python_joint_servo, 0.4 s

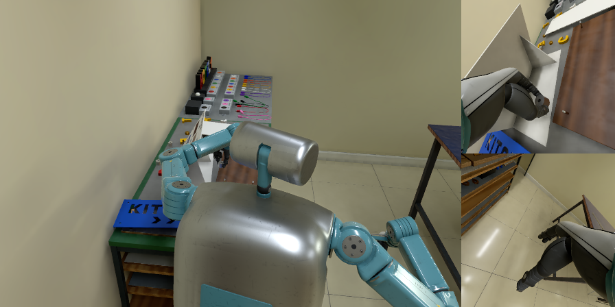R joints -22 55 31 144 53 -84 29, 335 -365 901, -12 0 -99, 99 0 -12, 96, tips 15 -12 123, 21 106 124, 4 106 125. L joints 85 36 -69 81 39 -106 94, 618 317 966, 0 0 -100, -49 -87 0, 10, tips 15 -29 124, 15 -63 125, 7 -45 63. Torso joints 272. Base. Camera -673 -160 1820, 82 28 -50, 33 -94 2
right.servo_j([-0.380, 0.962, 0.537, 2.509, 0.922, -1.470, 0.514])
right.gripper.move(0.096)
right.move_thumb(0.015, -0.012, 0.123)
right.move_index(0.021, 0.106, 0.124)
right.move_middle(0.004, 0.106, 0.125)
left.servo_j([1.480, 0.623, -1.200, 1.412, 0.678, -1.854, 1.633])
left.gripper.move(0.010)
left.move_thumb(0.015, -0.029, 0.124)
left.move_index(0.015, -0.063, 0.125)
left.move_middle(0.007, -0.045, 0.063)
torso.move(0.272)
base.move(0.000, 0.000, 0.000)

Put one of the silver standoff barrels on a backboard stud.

left.servo_j([1.384, 0.564, -1.220, 1.354, 0.614, -1.789, 1.710])
left.gripper.move(0.000)
left.move_thumb(0.017, -0.046, 0.119)
left.move_index(0.018, -0.048, 0.120)
